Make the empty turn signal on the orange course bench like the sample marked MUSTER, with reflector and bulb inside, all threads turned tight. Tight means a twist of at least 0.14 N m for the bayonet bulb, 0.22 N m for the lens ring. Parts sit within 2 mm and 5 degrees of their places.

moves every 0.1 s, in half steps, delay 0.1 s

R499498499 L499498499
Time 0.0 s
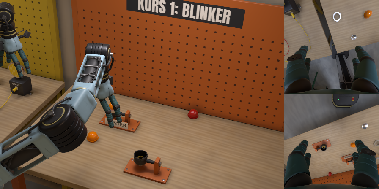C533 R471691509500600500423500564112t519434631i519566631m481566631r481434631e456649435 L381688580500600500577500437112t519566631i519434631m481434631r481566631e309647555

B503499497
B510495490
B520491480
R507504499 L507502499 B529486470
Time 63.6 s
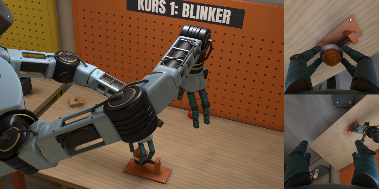C533 R538661475500600500449500586112t519434631i519566631m481566631r481434631e498619411 L506747524500600500558500419051t518534631i519467631m481466631r481534631e436669548

L496498501501358499500
L494498500501358499500
L496500498500356500500
L497500500500356500500
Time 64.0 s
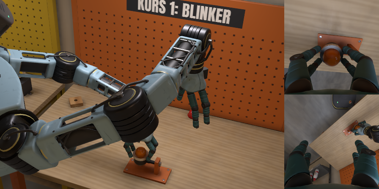C533 R538661475500600500449500586112t519434631i519566631m481566631r481434631e498619411 L506747524500600500599500484051t518534631i519467631m481466631r481534631e436669548

L497500500500356500500
L496498501500358500500
L496498501500358500500
L496498501500358500500
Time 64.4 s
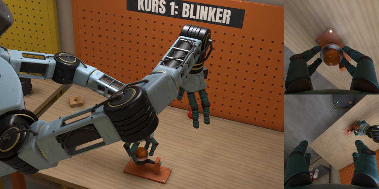C533 R538661475500600500449500586112t519434631i519566631m481566631r481434631e498619411 L506747524500600500580500560051t518534631i519467631m481466631r481534631e436670548

L497498500500358500500
L497498500500364500500t500495500i500505500m500505500r500495500
L497498500500402500500
L496498501500450500500t500495500r500495500
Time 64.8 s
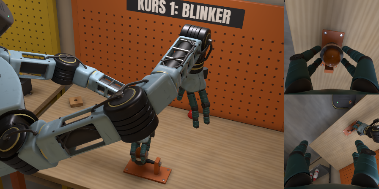C533 R537661475500600500449500586112t519434631i519566631m481566631r481434631e498619411 L506747524500600500513500599050t518533631i519467631m481467631r481533631e435671548

L496498501500494500500t500499500i500501500m500501500r500499500
L496498501500524500500t500494499i500509498m500509498r500491498
L497500500500564500500t500489498i500517496m500517496r500483496
L497500500499600499500t500486496i500522494m500522494r500479494
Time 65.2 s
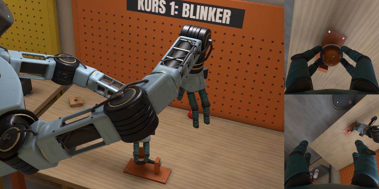C533 R538661475500600500449500586112t519434631i519566631m481566631r481434631e498619411 L506747524500600500496500600045t518531631i519469631m481469631r481530631e435671548

L496498498499626499500t500487497r500480495
L494498500500636500500m500520495
L497498500500640500500
L497498500500642500500i500520495
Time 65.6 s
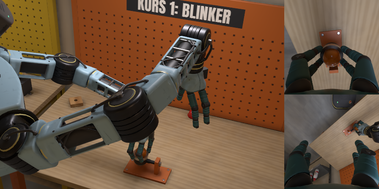C533 R537661475500600500449500586112t519434631i519566631m481566631r481434631e498619411 L506747524500600500554500584042t519529630i519471631m481471631r481529631e435671548

L497498500500642500500
L496498501500642500500
L496498501500642500500
L496498501499642499500
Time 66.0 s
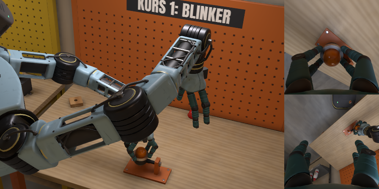C533 R537661475500600500449500586112t519434631i519566631m481566631r481434631e498619411 L506747524499600500598500521042t519529630i519471631m481471631r481529631e436670548

L497498500499642499500
L497498500499642499500
L497498500500642500500
L497498500500642500500
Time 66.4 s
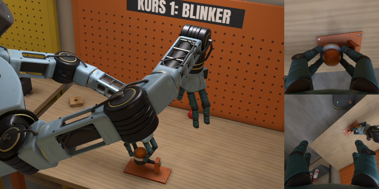C533 R537661475500600500449500586112t519434631i519566631m481566631r481434631e498619411 L506747524500600500583500445042t519529630i519471631m481471631r481529631e436669548

L497498500500642500500
L497498500500642500500
L497498500499642499500
L497498500499642499500
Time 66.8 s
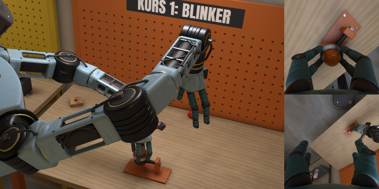C533 R537661475500600500449500586112t519434631i519566631m481566631r481434631e498619411 L506747524500600500519500402042t519529630i519471631m481471631r481529631e436669548

L497498500500642500500
L497498500500640500500
L497498500500640500500
L497498500500636500500
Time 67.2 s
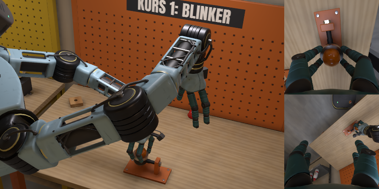C533 R537661475500600500449500586112t519434631i519566631m481566631r481434631e498619411 L506747524500600500443500418042t519529630i519471631m481471631r481529631e436668548

L497498500500606500500
L497498500500570500500
L496498498500536500500
hold
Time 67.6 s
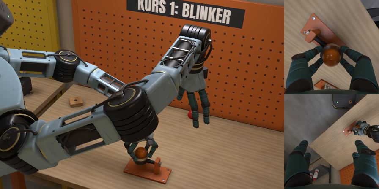C533 R537661475500600500449500586112t519434631i519566631m481566631r481434631e498619411 L506747524500600500406500466042t519529630i519471631m481472631r481529631e436668548

hold
Li501520494m501519494r501479494
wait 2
Lt499495499i501510498m501510498r501489498
Lt500501500i500500501m500501500r500501500
L497496500t500502500i500498500m500498500r500502500
L497492500499504501500t500501500m500499500r500501500
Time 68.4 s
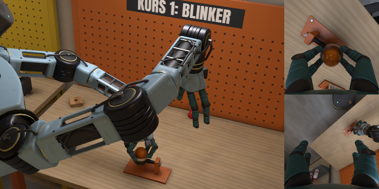C533 R538661475500600500449500586112t519434631i519566631m481566631r481434631e498619411 L506747524500600500404500472043t520529630i519470631m481471631r481530631e436668548

L497478500t500502500i500498500m500498500r500502500
L496460501t500505500i500495500m500495500r500505500
L496436501t499519500i500483500m500481500r500519500
L496414501t499519501i500482500m500480500
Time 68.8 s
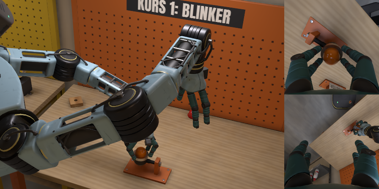C533 R538661475500600500449500586112t519434631i519566631m481566631r481434631e498619411 L506744524499600500404499473049t520532630i519467631m481467631r481533631e436667549

L497400503t499513500m500486500
L496394501
L496404501500500500500r500502500
L497420500
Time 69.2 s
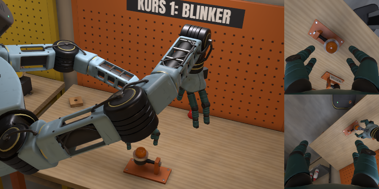C533 R537661475500600500449500586112t519434631i519566631m481566631r481434631e498619411 L506730524500600500404500473084t519550631i519450631m481450631r481550631e436660553

L497448500
hold
hold
hold
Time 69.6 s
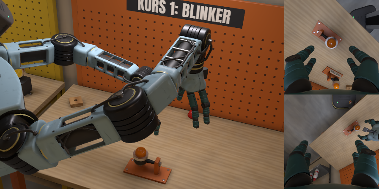C533 R537661475500600500449500586112t519434631i519566631m481566631r481434631e498619411 L506720524500600500404500473085t519550631i519450631m481449631r481551631e435655554

L496498501
hold
hold
hold
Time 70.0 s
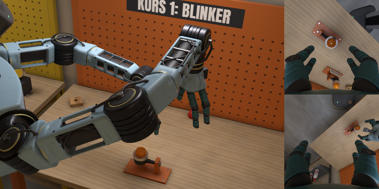C533 R538661475500600500449500586112t519434631i519566631m481566631r481434631e498619411 L506720524500600500404500473085t519550631i519450631m481449631r481551631e435655554

hold
hold
hold
hold
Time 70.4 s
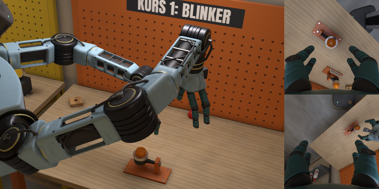C533 R538661475500600500449500586112t519434631i519566631m481566631r481434631e498619411 L506720524500600500404500473085t519550631i519450631m481449631r481551631e435655554

done
